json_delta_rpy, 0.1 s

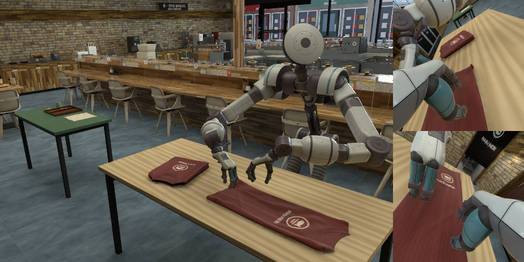R 781 -24 104, 2 5 -100, 30 95 5, 51, tips 21 22 153, 30 93 154, 6 93 155. L 638 76 105, 2 -4 -100, -29 96 -4, 51, tips 21 -22 153, 30 -93 155, 6 -94 154. Base. Camera 2004 1026 909, -66 -69 -30, -72 70 -4

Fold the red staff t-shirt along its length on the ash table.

{"right": {"position": {"x": 7.0, "y": 7.3, "z": -3.9}, "rotation": {"roll": -0.4, "pitch": 0.1, "yaw": 2.6}}, "left": {"position": {"x": 1.9, "y": -8.7, "z": -3.4}, "rotation": {"roll": 0.0, "pitch": -0.2, "yaw": -2.5}}}
